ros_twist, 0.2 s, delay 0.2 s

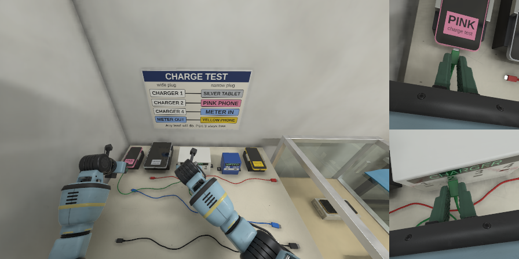R 534 25 60, 62 -1 -79, -2 -100 0, 15. L 537 365 59, 52 -2 -86, -2 -100 1, 11. Base. Camera 105 0 632, 81 0 -59, 0 -100 0

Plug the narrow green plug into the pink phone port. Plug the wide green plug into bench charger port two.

right_twist: {linear: {x: -0.027, y: -0.001, z: 0.000}, angular: {x: 0.00, y: 0.00, z: 0.00}}
right_gripper: {position: 0.000}
left_twist: {linear: {x: 0.012, y: -0.001, z: -0.004}, angular: {x: 0.00, y: 0.00, z: 0.00}}
left_gripper: {position: 0.000}
cmd_vel: {linear: {x: 0.000, y: 0.000}, angular: {z: 0.00}}
